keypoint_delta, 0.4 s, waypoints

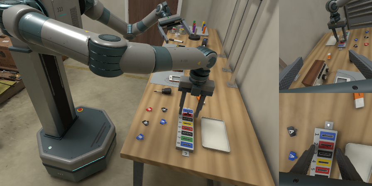R 229 511 564, -1 100 0, 97 1 -25, 58. L 226 311 958, 29 35 -89, -95 21 -23, 128. Camera 1284, 2 59 81, 100 -3 0

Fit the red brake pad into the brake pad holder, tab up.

R453414508483524509613466475 L499500500501499500501499500
